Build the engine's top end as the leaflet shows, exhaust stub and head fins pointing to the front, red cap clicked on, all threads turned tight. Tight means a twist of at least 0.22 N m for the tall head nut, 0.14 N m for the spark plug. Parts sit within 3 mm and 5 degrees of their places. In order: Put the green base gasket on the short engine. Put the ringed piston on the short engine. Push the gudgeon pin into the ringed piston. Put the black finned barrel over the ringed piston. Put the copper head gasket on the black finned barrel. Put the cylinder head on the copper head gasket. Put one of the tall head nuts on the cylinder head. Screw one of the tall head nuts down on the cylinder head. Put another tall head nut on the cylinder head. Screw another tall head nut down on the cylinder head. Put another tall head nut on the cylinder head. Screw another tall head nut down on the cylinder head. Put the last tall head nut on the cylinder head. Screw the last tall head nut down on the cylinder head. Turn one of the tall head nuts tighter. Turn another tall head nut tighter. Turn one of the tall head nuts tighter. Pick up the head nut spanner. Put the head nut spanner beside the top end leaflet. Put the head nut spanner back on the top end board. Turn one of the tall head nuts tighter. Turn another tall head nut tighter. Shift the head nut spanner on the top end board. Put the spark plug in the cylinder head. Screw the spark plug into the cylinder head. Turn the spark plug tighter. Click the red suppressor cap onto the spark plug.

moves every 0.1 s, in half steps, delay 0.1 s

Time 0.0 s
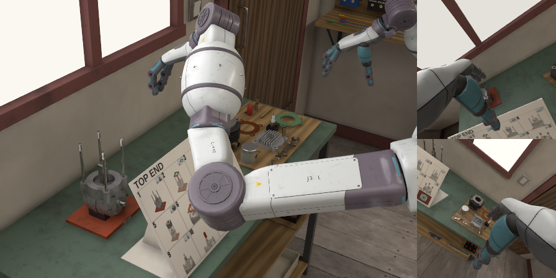C532 R614674644500600500412500548119t521486652i530630654m506630655e732683648 L485665584500600500588500453119t521514652i530370654m506370654e511667471

hold
R500490500 L500488500e505504509
R500472500501500501500e496484498 L501464499501500501500e520504522
R500452500503500503500e497468497 L503442500503500503500e532492530
R501442499e500456497 L503434500e538482530
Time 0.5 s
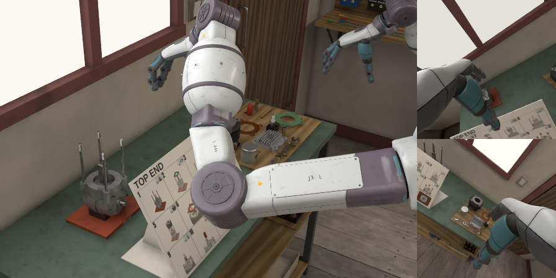C532 R614670644499600501412498548119t521486652i530630654m506630655e732682649 L485659584499600501588501453119t521514652i530370654m506370654e512668473

R503448497e501450499 L503446500e541482528
R501460499e504452496 L500464500e545484524
R499480501499500499500e509460492 L497488500497500500500e546496518
R497502503497500497500 L496516501496500498500e537518521
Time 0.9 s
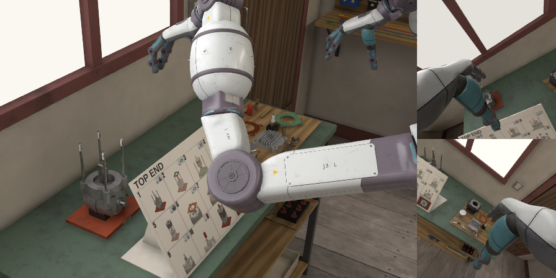C532 R615659643498600501412498548119t521486652i530630654m506630655e732672648 L485648584499600502588502453119t521514652i530370654m506370654e520664479

L497524503e519526515
hold
L499490501
hold
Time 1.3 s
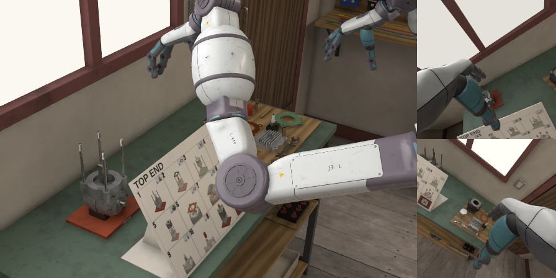C532 R614661644500600500412500548119t521486652i530630654m506630655e733669648 L484652584500600500588500453119t521514652i530370654m506370654e525667482

B501500501
B508498506
B522494517
R493504504 B538490529
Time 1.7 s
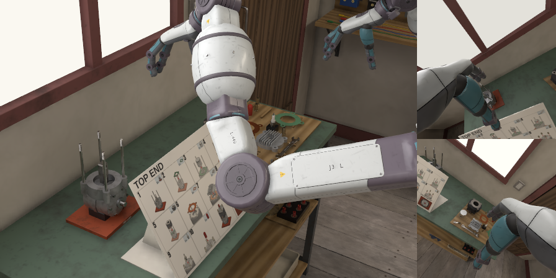C532 R612660644499600501412499547119t521486652i530630654m506630655e731669649 L483650582499600500589501454119t521514652i530370654m506370654e525667482

B550488538
B556487541
B554488539
B545490533
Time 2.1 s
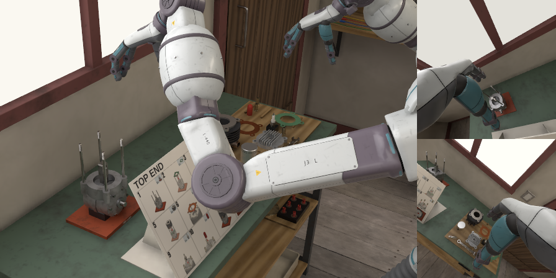C532 R579661653500600500407500537119t521486652i530630654m506630655e702669667 L457652578500600500593500464119t521514652i530370654m506370654e513667481

B531493524
B514496512
hold
L514492496501500502500
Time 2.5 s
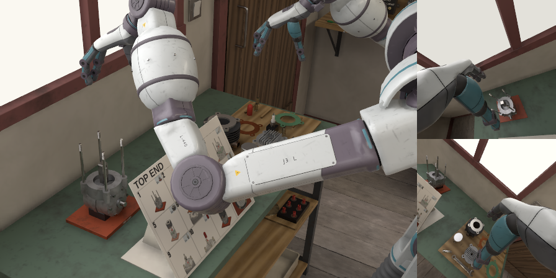C532 R561661655501600500405500532119t521486652i530630654m506630655e678669680 L444652573500600500595500469119t521514652i530370654m506370654e503666480

hold
hold
R492502502
hold
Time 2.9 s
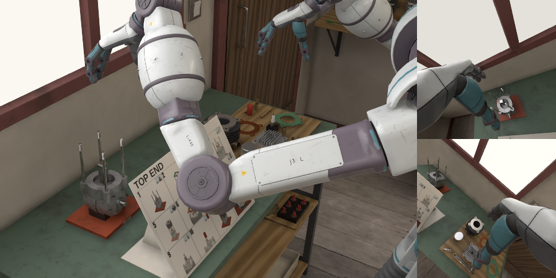C532 R564660654499600500405499532119t521486652i530630654m506630655e679669679 L447650572499600500595501469119t521514652i530370654m506370654e504667479

hold
L504496500
hold
hold
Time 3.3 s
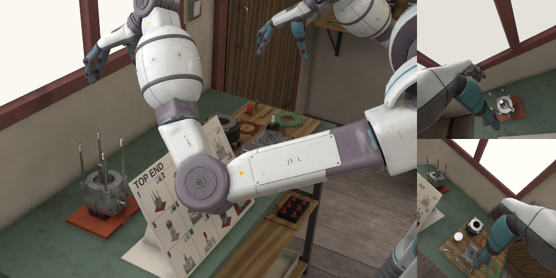C532 R563660654500600500405500532119t521486652i530630654m506630655e679669679 L446651572499600500595501469119t521514652i530370654m506370654e504667479

E495500
E475500
E450500
E434500
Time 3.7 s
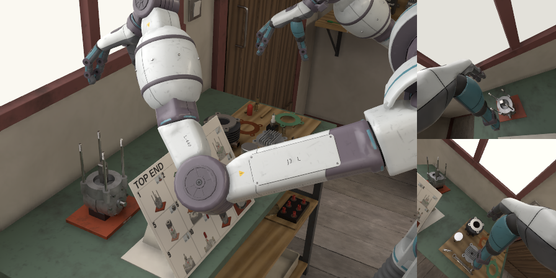C532 R563661654500600500405500532119t521486652i530630654m506630655e679669679 L446651573500600500595500469119t521514652i530370654m506370654e504667479

E440500
hold
hold
hold
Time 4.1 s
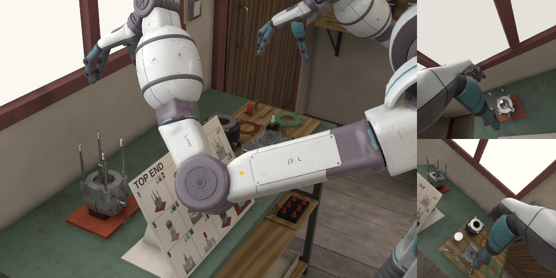C532 R563660654500600500405500532119t521486652i530630654m506630655e679669679 L446651573499600500595501469119t521514652i530370654m506370654e504667479

hold
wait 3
Rm500499500
Ri498500500m500485501
Ri495500500m500447484
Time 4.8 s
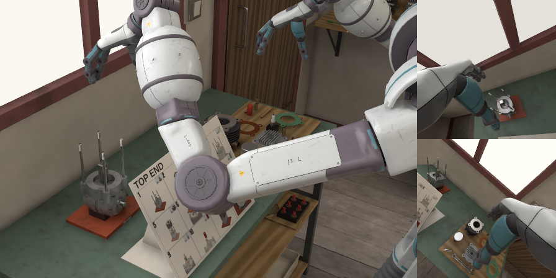C532 R563660654500600500405500532119t521486652i530630654m506630654e679669679 L446651573499600500595501469119t521514652i530370654m506370654e504667479

Ri493500499m502429455
Ri494500499m503444445
Rm502475458
Rm501494482
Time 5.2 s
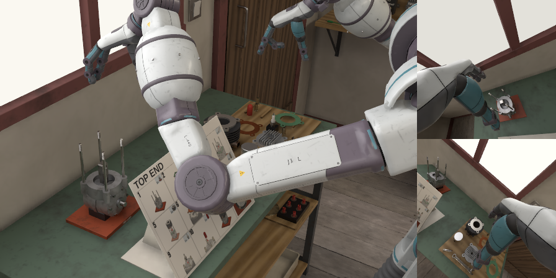C532 R563660654500600500405500532088t521486652i523629653m507560615e679669679 L446651573499600500595501469119t521514652i530370654m506370654e504667479

Rm500498492
Rm500500495
hold
hold
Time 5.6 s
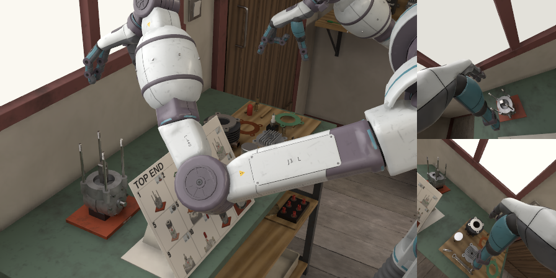C532 R563660654500600500405500532085t521486652i522629653m508554595e679669679 L446651573500600500595501469119t521514652i530370654m506370654e504667479

R505522518500496500500t500501500i499493502 L500500492
R512546538497490500500t500504501i499488502 L499500483
R521570554497484500500t500507502i500486502 L498500469
R523578564497482500500t500510501i500493500 L496498456
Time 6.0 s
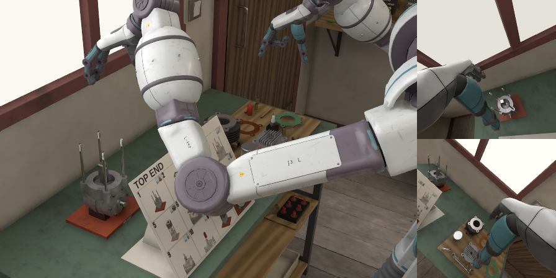C532 R564665658500600499404500529081t522488652i521623654m508554594e681675675 L446651571500600500595501469119t521514652i530370654m506370654e504667478

R525586568497482500500t500511501i500496500 L494498441
R525586568497482500500t500511500i500497500 L493500430
R523586567497480500500t500501500i500494500m500500499 L491500417
R523586567497480500500t500510501i501484500m500500496 L491502408
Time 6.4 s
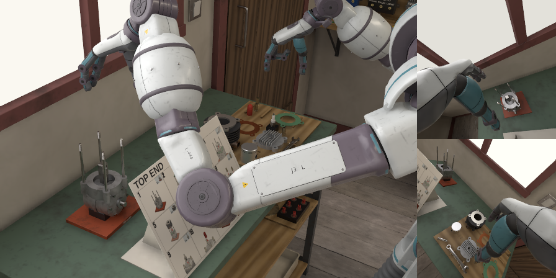C532 R569682672500600496401500515064t522500654i521614655m508554594e690689663 L445651559499600500595501469119t521514652i530370654m506370654e505669469

R525586568497482500500t500500499i500499500m500500499 L490500400
R525586568499482501500t500502499i500504500m500500501 L492500396
R524586570499482501500t500499499 L490500391e518502414
R522586568499482499500 L490500389
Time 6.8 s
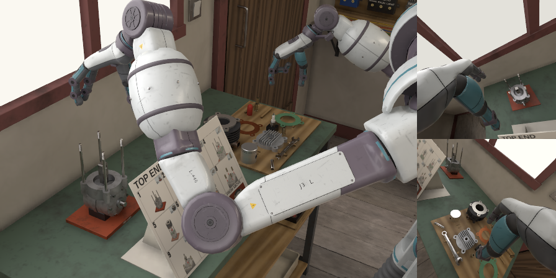C532 R574700686499600494400500501057t522504653i522609655m508554592e695695656 L443651539499600501595501469119t521514652i530370654m506370654e508672453

R522586568499480499500 L488500387
R523586567497480500500e490504502 L490502389
R523586567497482500500e485506505 L490502391
R522586568499482499500e479502511 L490500394
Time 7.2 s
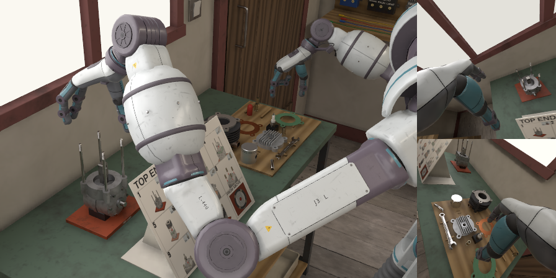C532 R578718701500600491401499486059t522504653i522612655m508555593e695696655 L441651515499600501595501469119t521514652i530370654m506370654e513673435

R522584568499482499500 L492500398
R520578564497482500500 L492498404
R518564551499486499500 L491500414
R513546536500490500500 L492500423
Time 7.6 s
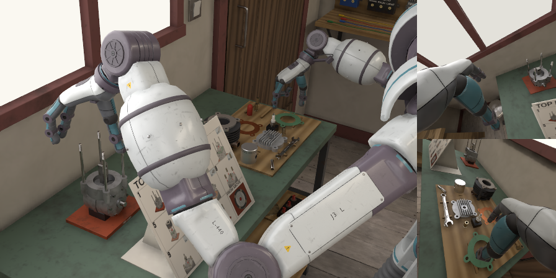C532 R583736715501599489404498473059t522504653i522612655m508555593e689696658 L440651494499600501595501469119t521514652i530370654m506370654e520672420

R507524519 L494500435
L496502448
L498500463
R501500499501500499500 L497500476
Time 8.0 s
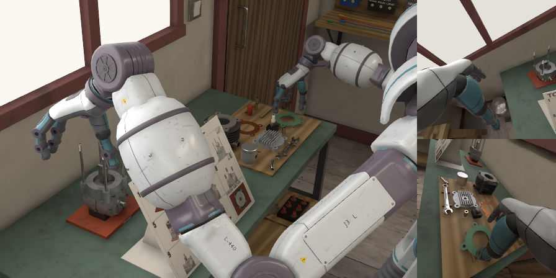C532 R585742720502599488405498469059t522504653i522612655m508555593e686695660 L439651480499600501595501469119t521514652i530370654m506370654e525671411

R500500500
hold
hold
L500500500
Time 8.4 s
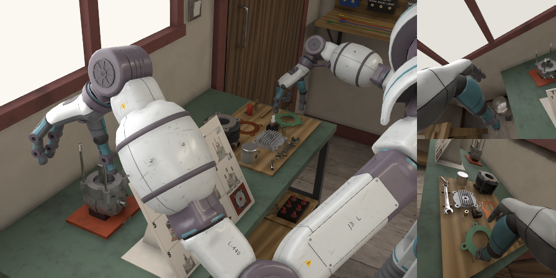C532 R585742720502599489405499469059t522504653i522612655m508555593e687695660 L438651477500600500595501469119t521514652i530370654m506370654e526671409

R500502500 L501500499
R500518500
R501536501
R501538501
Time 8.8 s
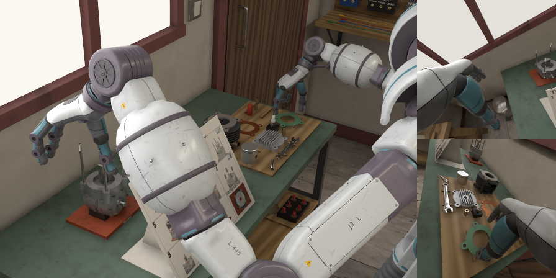C532 R585743720502599489405499469059t522504653i522612655m508555593e686696659 L438651477499600500595501469119t521514652i530370654m506370654e526671409

R500528500500502500500
R500516500
hold
hold
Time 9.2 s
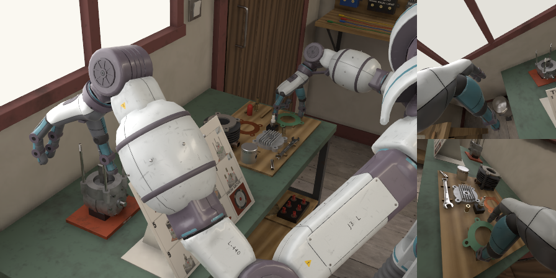C532 R585750720502599489405499470059t522504653i522612655m508555593e685698658 L438651477500600500595501469119t521514652i530370654m506370654e526671409

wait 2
R500502500
R500504500
hold
R500504500
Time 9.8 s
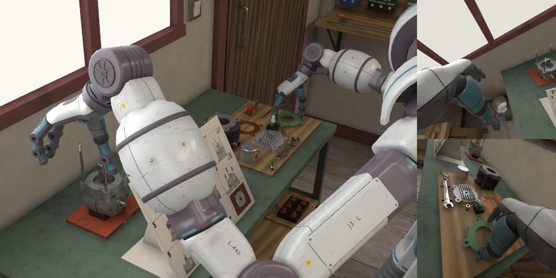C532 R585750720502599489405499470059t522504653i522612655m508555593e685698658 L438651477500600500595501469119t521514652i530370654m506370654e526671409

Rt500499500
R501504499
hold
R500504500
R500504500
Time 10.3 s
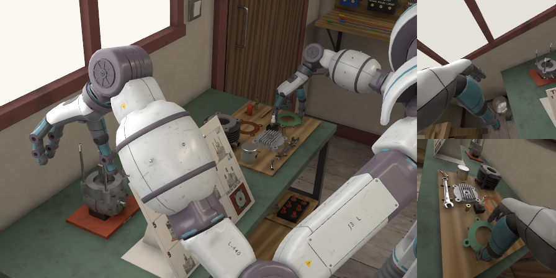C532 R585750720503599489405499470059t521504653i522612655m508555593e685698658 L438651477500600500595501469119t521514652i530370654m506370654e526671409

hold
Rt500502500i500498500
Rt500506500i500495500
Rt500509500i500492500
Rt500512500i500490500
Rt500513500i500489500
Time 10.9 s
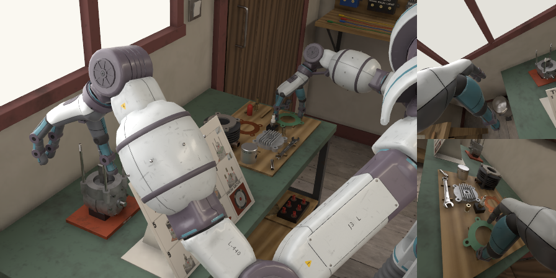C532 R585750720503599489405499470053t521507653i522606655m508555593e685698658 L439651477500600500595501469119t521514652i530370654m506370654e526671409

Rt500501500i500499500
Rt501508500i501492500m500500498
R500502500t501517499i502483499m501499496
Rt501524498i502476498
R500504500m500500496
Rm500500496
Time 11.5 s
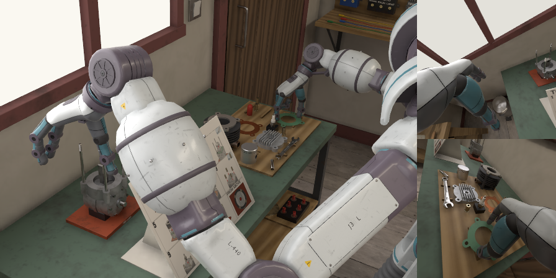C532 R585750720503599489405499470048t521510653i522603655m509554590e685698658 L438651477500600500595501469119t521514652i530370654m506370654e526671409

Rm500500496
Rm500500496
Rm500500496
hold
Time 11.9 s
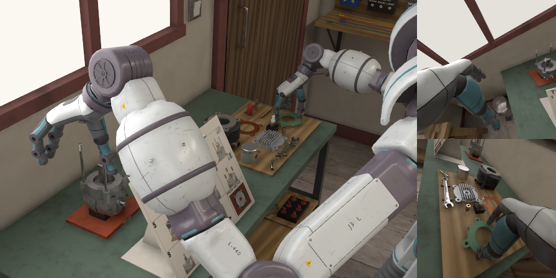C532 R585750720503599489405499470048t521510653i521603655m509554585e685698658 L438651477500600500595501469119t521514652i530370654m506370654e526671409

Rm500500496
hold
R500500500
R500494500m500501498
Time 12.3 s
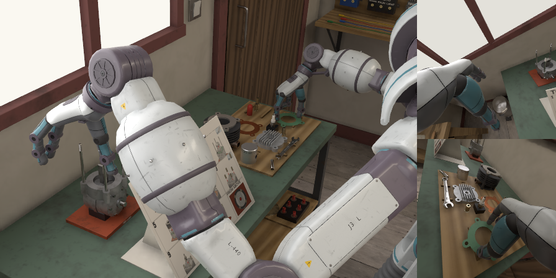C532 R585750720503599489405499470048t521510653i521603655m509554581e685698658 L438651477500600500595501469119t521514652i530370654m506370654e526671409

R500486500
R500474500
R500466500
R500454500
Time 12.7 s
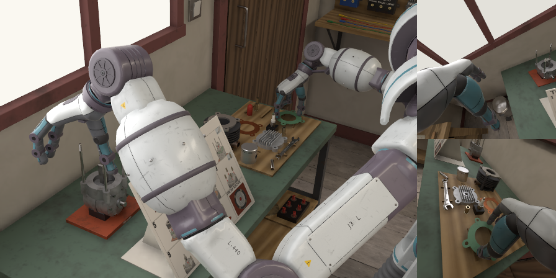C532 R585748720502599489405499470049t521510653i521603655m509555579e686697658 L438651477499600500595501469119t521514652i530370654m506370654e526671409

R499446499
R494438495500498500500
R488432489
R476434479500496500500
